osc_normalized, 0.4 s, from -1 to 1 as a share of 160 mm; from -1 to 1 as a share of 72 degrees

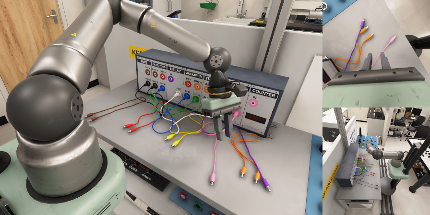R 410 -224 922, -17 -33 -93, -88 47 0, 24. Base. Camera -78 -336 1306, 69 50 -53, 59 -81 1

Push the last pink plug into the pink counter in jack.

[-0.317, -0.052, -0.087, 0.000, -0.001, -0.505, 0.56, 0.000, 0.000, 0.000]
